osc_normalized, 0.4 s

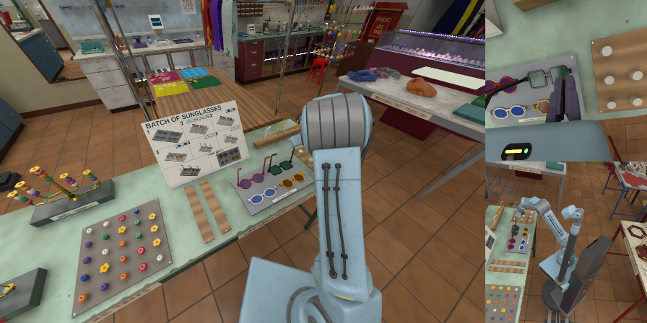R 643 112 129, 35 32 -88, 69 -73 0, 3. Base. Head 15 46. Camera 18 205 613, 67 18 -72, 26 -97 0

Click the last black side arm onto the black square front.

[0.003, 0.002, -0.042, 0.000, 0.000, 0.000, 1.00, 0.000, 0.000, 0.000, 0.000, 0.000]
